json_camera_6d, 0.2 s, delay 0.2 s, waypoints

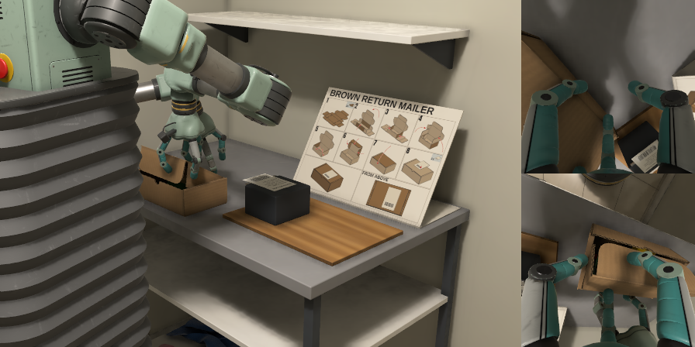R -187 -17 1572, -3 89 46, -55 -40 74, 68, tips 0 -42 147, 37 17 147, -37 22 147. L -136 -27 1710, 27 85 45, 68 -50 54, 67, tips 0 41 146, 36 -21 146, -35 -20 146. Base. Camera 592, 1 -95 -31
{"right": {"position": [-0.187, -0.017, 1.572], "rotation": [-0.838, 0.226, -0.497, -0.545, -0.397, 0.738], "gripper": 0.068, "thumb": [0.000, -0.042, 0.147], "index": [0.037, 0.017, 0.147], "middle": [-0.037, 0.022, 0.147]}, "left": {"position": [-0.136, -0.027, 1.710], "rotation": [-0.682, -0.158, 0.714, 0.679, -0.501, 0.537], "gripper": 0.067, "thumb": [0.000, 0.041, 0.146], "index": [0.036, -0.021, 0.146], "middle": [-0.035, -0.020, 0.146]}, "base": [0.000, 0.000, 0.000]}

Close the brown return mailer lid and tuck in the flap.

{"right": {"position": [-0.191, 0.004, 1.575], "rotation": [-0.807, 0.360, -0.468, -0.587, -0.408, 0.699], "gripper": 0.053, "thumb": [0.000, -0.041, 0.147], "index": [0.029, 0.024, 0.146], "middle": [-0.033, 0.017, 0.147]}, "left": {"position": [-0.137, -0.024, 1.709], "rotation": [-0.686, -0.148, 0.712, 0.673, -0.501, 0.544], "gripper": 0.068, "thumb": [0.000, 0.042, 0.146], "index": [0.034, -0.026, 0.147], "middle": [-0.036, -0.021, 0.146]}, "base": [0.000, 0.000, 0.000]}
